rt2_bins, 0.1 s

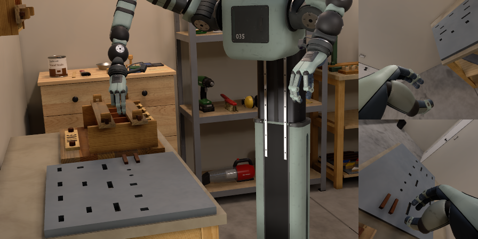R 486 -281 179, 0 1 -100, 81 58 0, 23, tips 13 21 104, 20 57 105, 5 57 105, -9 33 56. L 473 347 270, 0 0 -100, -98 19 0, 35, tips 13 -16 104, 20 -63 105, 5 -63 105, -8 -34 55. Base. Camera 1725 906 540, -77 -59 -23, -60 80 -5

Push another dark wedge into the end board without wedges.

0 128 132 128 128 128 104 180 128 128 128 128 128 128 128 128 128 128 128 128 128 128 128 128 128 128 146 128 128 128 128 128 128 128 128 128 128 128 128 128 128 128
